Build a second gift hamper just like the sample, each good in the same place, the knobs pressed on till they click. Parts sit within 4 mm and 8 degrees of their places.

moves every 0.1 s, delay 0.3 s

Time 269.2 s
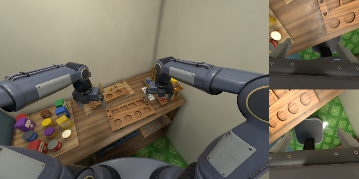C546 R533624349500600500600500500110e564538282 L445624338500600500600500499110e424538267 E501546

R526502480 L469511512500497500460
R534502474 L461514515500496500500
R541503470 L453518518500494500460
R543503468 L451518519501494500469
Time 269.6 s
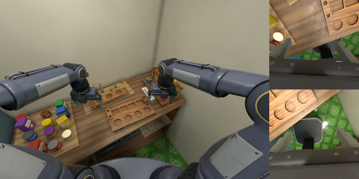C546 R537625346500600500600500500110e566537280 L440626340500600500600500501110e424538269 E501546

R544504467 L450518520501495501500
R543503467 L450518519501495501500
R540503470 L451518519500494501500
R539503471 L449519520500494500500
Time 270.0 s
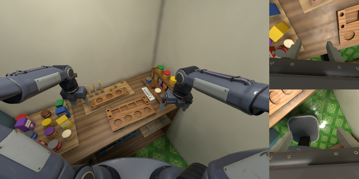C546 R554626334500600500600500500110e575537267 L420633348501600500600499509059e422540276 E501546

R529502478 L451518520501495500500
R519501485 L450518519501495501500
R509500492 L451518519501494501500
L451518520501494500500
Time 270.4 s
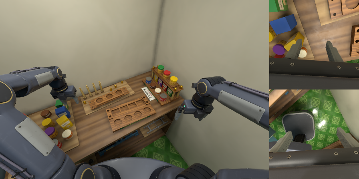C546 R570628322500600500600500500110e583539252 L400641356501600499599499517059e419546288 E501546

R501500499 L452517520501495500500
L456516518500495501500
L466512513500496501500
L477508509
